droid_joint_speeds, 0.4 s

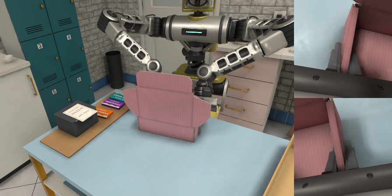R joints 109 23 -128 112 -124 56 -77, 490 -88 19, 55 2 -83, 3 -100 0, 9. L joints 107 30 -127 115 -130 60 -76, 489 122 20, 58 2 -81, 3 -100 0, 10. Torso joints 361. Base. Camera 1130 250 534, -77 -39 -50, -42 91 -6

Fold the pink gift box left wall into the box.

[0.00, 0.00, 0.00, 0.00, 0.00, 0.00, 0.00, 0.94, 0.00, 0.01, -0.01, 0.01, -0.02, 0.00, 0.02, 0.78, 0.000, 0.000, 0.000, 0.000]
